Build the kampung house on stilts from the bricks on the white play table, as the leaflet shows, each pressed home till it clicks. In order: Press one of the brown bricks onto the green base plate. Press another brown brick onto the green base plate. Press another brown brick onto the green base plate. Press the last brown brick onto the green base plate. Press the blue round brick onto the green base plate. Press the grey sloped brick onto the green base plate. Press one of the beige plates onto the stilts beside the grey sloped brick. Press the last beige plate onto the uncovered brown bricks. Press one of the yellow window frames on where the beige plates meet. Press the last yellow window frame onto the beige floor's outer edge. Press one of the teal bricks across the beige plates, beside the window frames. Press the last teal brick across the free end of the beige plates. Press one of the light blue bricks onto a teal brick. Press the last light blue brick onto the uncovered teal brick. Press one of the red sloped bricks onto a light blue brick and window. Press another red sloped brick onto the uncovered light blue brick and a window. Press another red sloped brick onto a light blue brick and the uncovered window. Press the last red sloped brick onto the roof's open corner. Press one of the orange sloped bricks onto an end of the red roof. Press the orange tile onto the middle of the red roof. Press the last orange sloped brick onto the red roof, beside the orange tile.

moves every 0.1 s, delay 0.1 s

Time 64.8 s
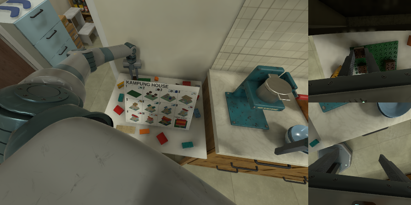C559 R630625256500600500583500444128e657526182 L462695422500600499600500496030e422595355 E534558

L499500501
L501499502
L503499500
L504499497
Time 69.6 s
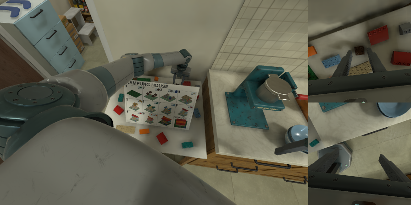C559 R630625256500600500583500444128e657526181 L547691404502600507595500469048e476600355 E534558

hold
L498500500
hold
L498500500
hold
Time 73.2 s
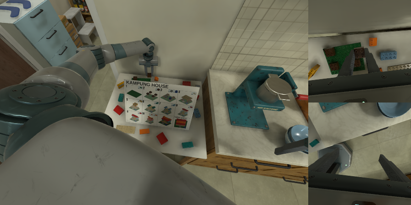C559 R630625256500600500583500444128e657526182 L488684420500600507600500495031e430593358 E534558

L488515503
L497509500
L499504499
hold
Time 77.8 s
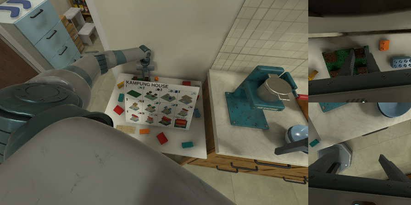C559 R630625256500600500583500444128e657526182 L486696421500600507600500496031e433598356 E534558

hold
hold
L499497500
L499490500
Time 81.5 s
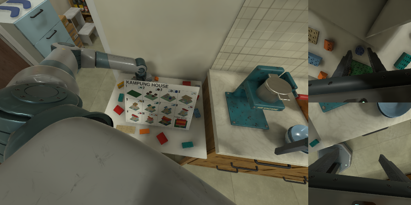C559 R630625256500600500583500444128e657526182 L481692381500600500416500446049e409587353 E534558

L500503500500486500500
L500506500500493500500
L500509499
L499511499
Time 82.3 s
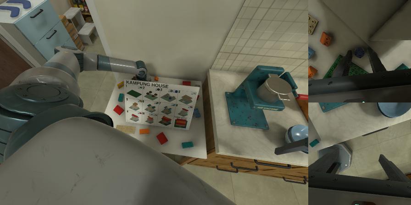C559 R630625256500600500583500444128e657526182 L481697381500600500428500431049e411590352 E534558

hold
L499499499500500500460
L500499500500500500460
L500499500500500500462
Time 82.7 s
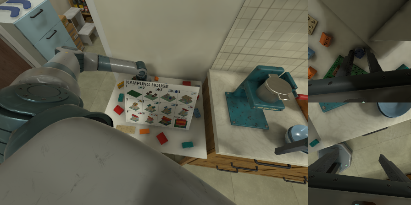C559 R630625256500600500583500444128e657526182 L481697381500600500428500431031e411591352 E534558

hold
hold
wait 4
L500490500
L501480503
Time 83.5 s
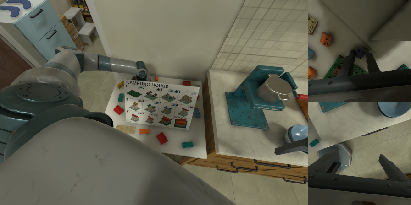C559 R630625256500600500583500444128e657526182 L481697381500600500428500431031e411591352 E534558

L508468517500501500500
L515464530500502500500
L521472540
L520487538
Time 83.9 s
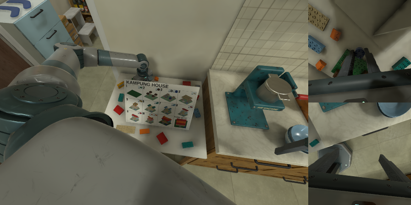C559 R630625256500600500583500444128e657526182 L486686390500600500427500432031e414587356 E534558

L513503526500501500500
L506510513
L501510503
L499505500
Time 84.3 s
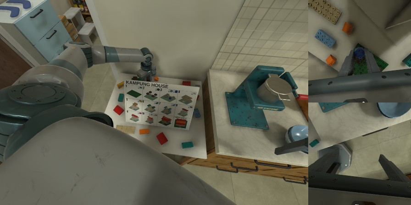C559 R630625256500600500583500444128e657526181 L489688396500600499426499432031e420588357 E534558

hold
hold
hold
L500500499500499500500
L501501498
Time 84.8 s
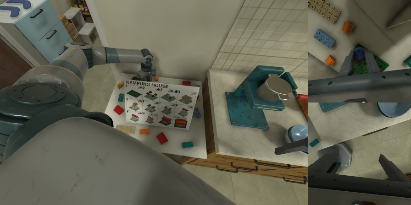C559 R630625256500600500583500444128e657526182 L489689396500600500426500432031e420589357 E534558

L501508498e507502501
L501514499
L500515501
L500511501
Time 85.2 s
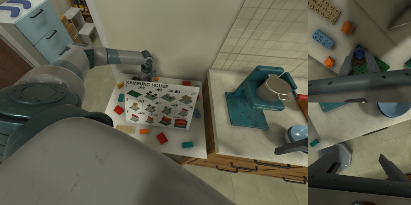C559 R630625256500600500583500444128e657526182 L489692396500600499427500432031e422590357 E534558

L499507501
L499505500
L498502500
L497500500
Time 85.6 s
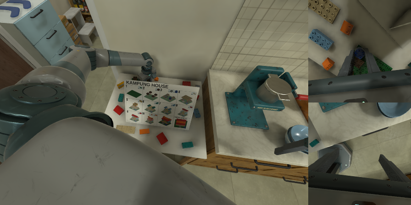C559 R630625256500600500583500444128e657526182 L489695397500600499427500432031e423592357 E534558

L498500501
L500500501
L503500500
L503500499
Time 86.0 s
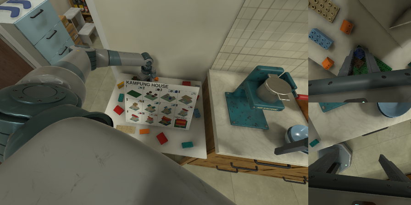C559 R630625256500600500583500444128e657526182 L489695397500600499427500432031e423592357 E534558

L502502498
L499505498
L498507498
L498509498
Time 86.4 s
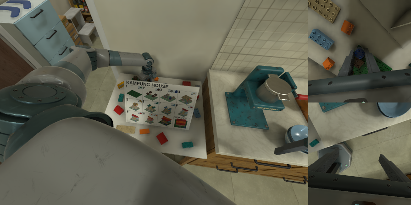C559 R630625256500600500583500444128e657526182 L490695397500600500427500432031e424592357 E534558

hold
hold
L498503498
L498500498
hold
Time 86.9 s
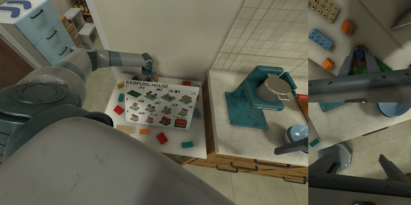C559 R630625257500600500583500444128e657526182 L489696398500600500427500432031e424592357 E534558

hold
hold
hold
hold
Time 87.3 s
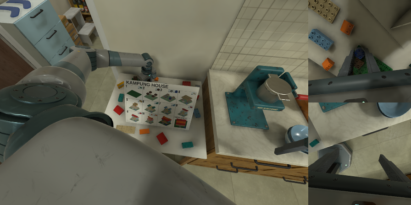C559 R630625256500600500583500444128e657526182 L489696397500600500427500432031e423592356 E534558

hold
L500499499500499500510
L500499499500499500508
hold
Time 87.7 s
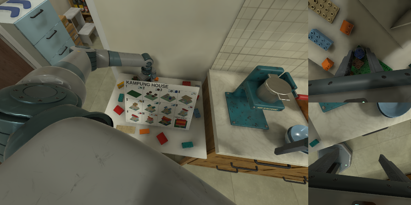C559 R630625256500600500583500444128e657526182 L489696397500600500427500432041e423592356 E534558

hold
L500498500
L499490500
L500482499500498500500
L504473499500486500500
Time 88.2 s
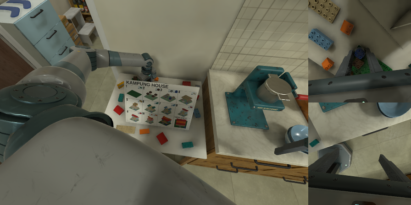C559 R630625256500600500583500444128e657526182 L489695397500600500427500431039e423592356 E534558

L509471499499473499500
L515473500499461498500
L519478500498456497500
L521484499499455497500e509501503
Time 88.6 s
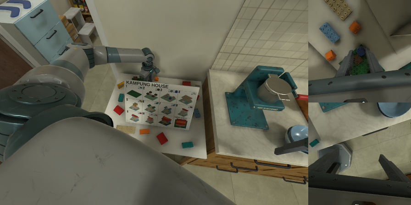C559 R630625256500600500583500444128e657526182 L492686397501600499448500415039e422589357 E534558

L521487500499454497500e511502503
L521489500500454498500e511503502
L521490500500454498503e512505501
L520491500500454497500
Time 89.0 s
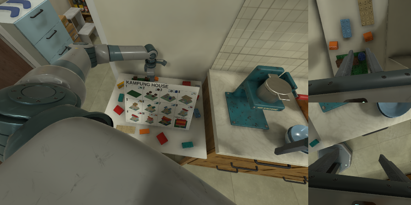C559 R630625256500600500583500444128e657526182 L499681397505600500501500400039e424589358 E534558

L520492501501454497500
L520492501501454497500
L520492501502455498500
L521492501502454498500
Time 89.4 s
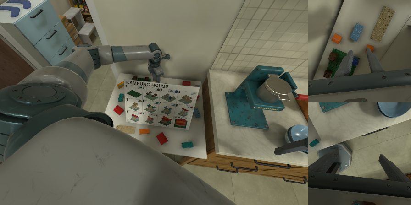C559 R630625256500600500583500444128e657526182 L507679398507600504553500415042e428592358 E534558

L521492501502454498500
L522492501502454499500
L522491501502455499500e527507502
L521491501502460499500
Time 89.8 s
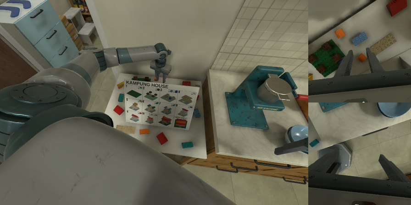C559 R630625256500600500583500444128e657526182 L514676398505599510590500456042e434596358 E534558

L520491501503466499500
L516493500502475500500
L512494500501483500500
hold
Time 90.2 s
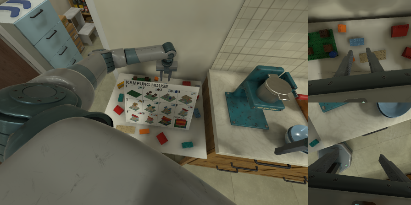C559 R630625256500600500583500444128e657526182 L522673399501599514600500498042e442597358 E534558

hold
hold
hold
hold
hold
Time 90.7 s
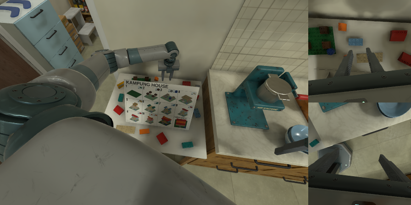C559 R630625256500600500583500444128e657526182 L523673399499599514600500506042e444598358 E534558

hold
L499500499
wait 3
B500500499
B503500489
B507501472
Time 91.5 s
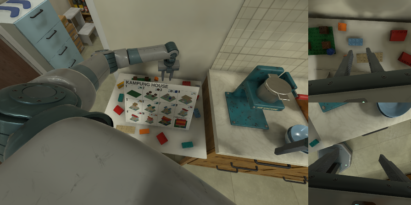C559 R630625256500600500583500444128e657526182 L523673399499599514600500506042e444598358 E534558

B511501454
B514501444
B514501442
B512501450
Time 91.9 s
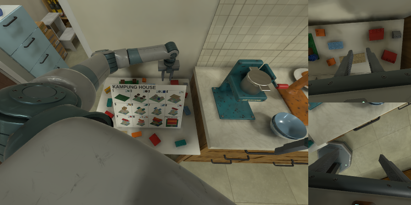C559 R630625256500600500583500444128e658526185 L523673399500599513600500506042e441598356 E534558

B508501465
hold
hold
hold
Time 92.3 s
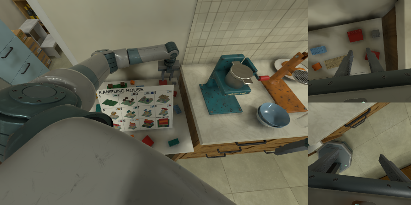C559 R630625256500600500583500444128e656526181 L523673399499599514600500506042e444598358 E534558

hold
L500500500500499500500
hold
L500499500
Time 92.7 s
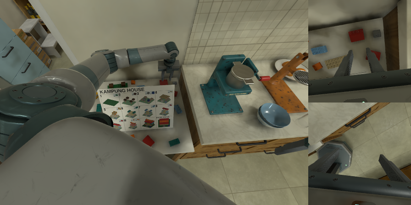C559 R630625256500600500583500444128e657526182 L523673399499599514600500506042e444598358 E534558

hold
hold
E503500
E520501
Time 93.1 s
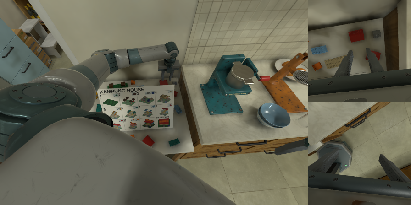C559 R630625256500600500583500444128e657526182 L523673399499599514600500507042e445598358 E534558

E545501
E565501
E564500
E544500
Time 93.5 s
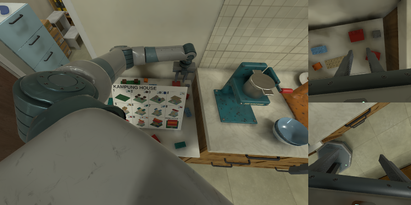C559 R633625233500600500571500430128e647526155 L553673393502599514599500489042e469598366 E544559

hold
hold
hold
hold
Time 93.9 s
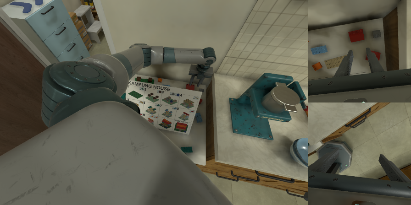C559 R633625218500600500563500422128e638526139 L572673386503599513597500478042e485598369 E551559

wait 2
L507503502
L518508505
L537517510
L550524514
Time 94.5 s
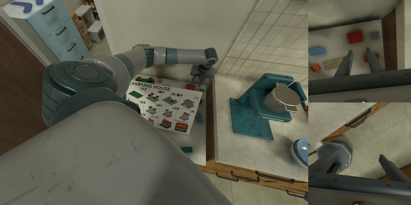C559 R633625218500600500563500422128e638526139 L576675387503599513597500478042e488598368 E551559

L552532514
L543535512501501500500
L526532507
L511524504
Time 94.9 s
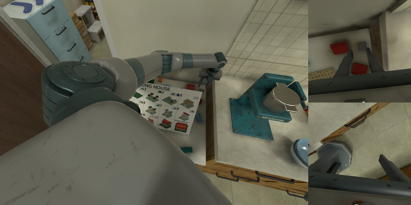C559 R633625218500600500563500422128e637526139 L592686391502599512597501477042e508600360 E551559

L502513502
hold
hold
hold
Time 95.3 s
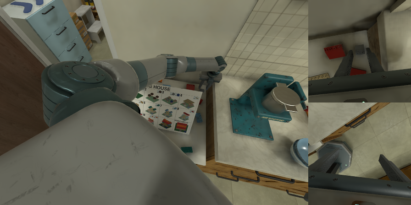C559 R633625218500600500563500422128e637526139 L594691392503599513597500477042e514602356 E551559

L499499499
L499500499
L499504499
L499509499500500499500
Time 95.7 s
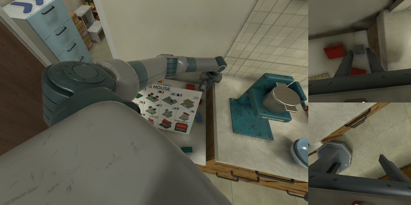C559 R633625218500600500563500422128e637526139 L594691392503599513597500477042e514602356 E551559

L499512500
L499513500
L499510500
L499507499
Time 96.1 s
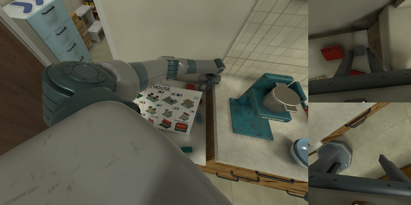C559 R633625218500600500563500422128e637526139 L594695392503599513597500477042e515603354 E551559

hold
hold
hold
L499499500500500500460
L499499500500500500460
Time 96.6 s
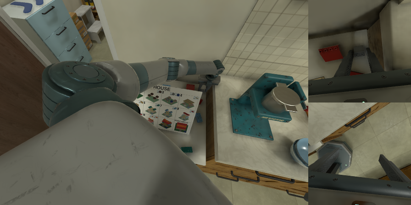C559 R633625218500600500563500422128e637526139 L594697392504599513597500477042e516604353 E551559

L499499500500500500460
hold
hold
hold
L497491500500502500500
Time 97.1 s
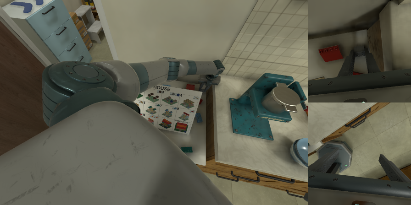C559 R633625218500600500563500422128e637526139 L594697392503599513597500477030e516604353 E551559

L494483500500504500500
L482475501500512500500e471493522
L468474501500520500500e453492529
L450479502500530500500e434492534
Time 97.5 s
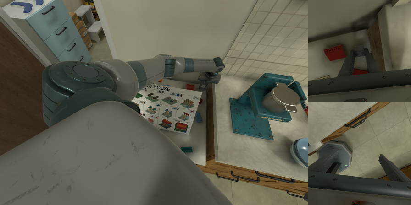C559 R633625218500600500563500422128e637526139 L591691392504599514595500469030e511603356 E551559

L439485501499538500500
L435491502499542500500
L437494501499544500500
L441495501499544500500
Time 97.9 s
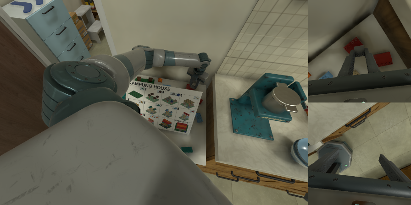C559 R633625218500600500563500422128e638526139 L572686393510599511572500431030e487600367 E551559

L444496500499544501500
L446496501499544501500
L447496500500544501500
L448496501500544500500
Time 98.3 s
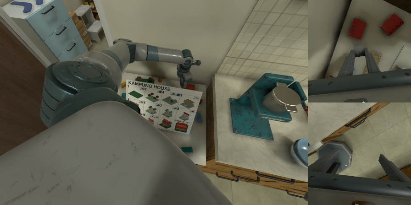C559 R633625218500600500563500422128e638526139 L550685394514599503520500402030e461593373 E551559

L449496500500544500500e461479505
L449496501499544500500
L448496501500544500500
L448496501500544500500
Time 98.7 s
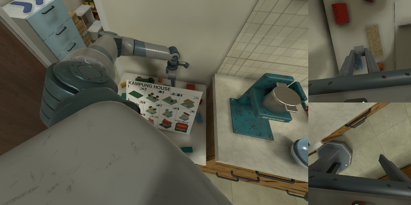C559 R633625218500600500563500422128e638526139 L535684394514599497474500403030e450587374 E551559

L447496500500544500500
L446495500500545501500
L444495501500545501500
L442495501500544500500
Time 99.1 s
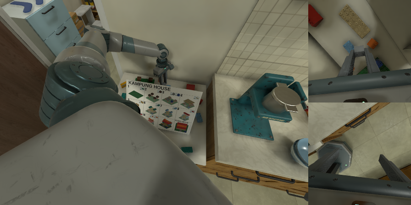C559 R634625218500600500563500422128e638526139 L514682394509599490424500435030e435580373 E551559

L439496502500544500500
L435497502500543500500
L434500502500542500500
L441507502500535501500
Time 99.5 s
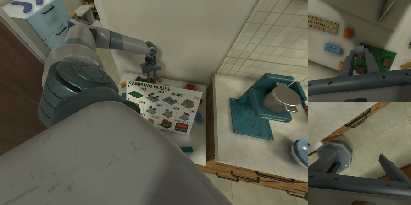C559 R634625218500600500563500422128e638526139 L495682395504599487403500476030e427574372 E551559

L453514502500528500500
L471518501500518501500
L486516500500510500500
L496510499
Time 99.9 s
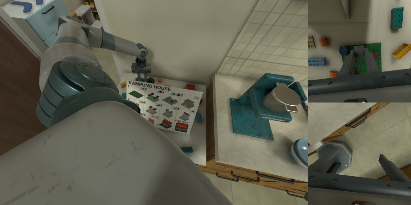C559 R634625218500600500563500422128e638526139 L480686396499599486400500508030e420571369 E551559

hold
hold
hold
hold
